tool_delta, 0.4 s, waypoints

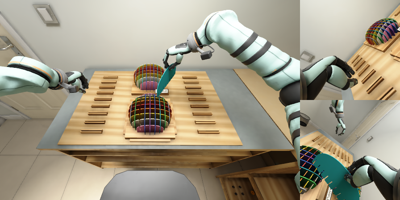R 86 281 400, -13 99 3, -92 -13 38, 0, tips 15 38 101, 19 48 103, 3 46 103. L -279 335 328, 0 99 12, 0 12 -99, 11, tips 13 -28 104, 18 -51 105, 4 -51 105. Base. Head 0 45. Camera 1371, 0 78 62, 100 0 0

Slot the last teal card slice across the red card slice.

R640580514500510443500t501514493i499491496m500494497 L499500500500500500499t500499499i500500500m500500499 B500500500 E500500
